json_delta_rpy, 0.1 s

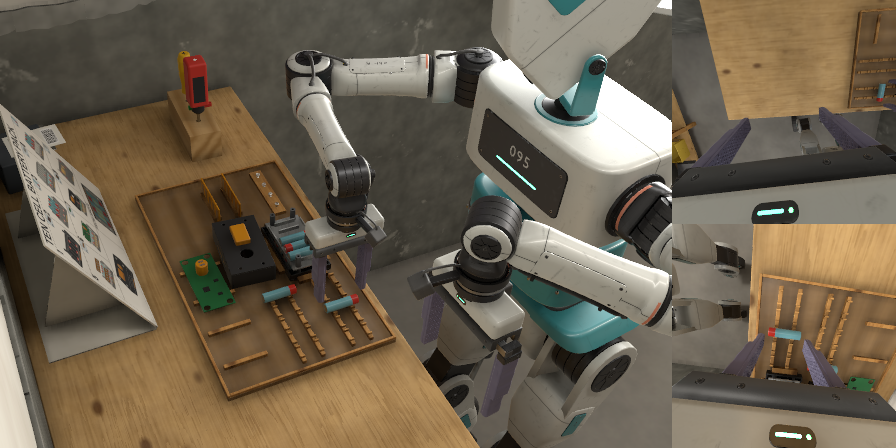R 403 -115 60, 0 -1 -100, 100 -8 0, 72. L 441 252 260, 0 0 -100, 0 -100 0, 128. Base. Camera 975 753 1154, -40 -62 -67, -86 50 5

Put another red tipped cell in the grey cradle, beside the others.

{"right": {"position": {"x": 0.0, "y": 1.5, "z": -0.1}}}
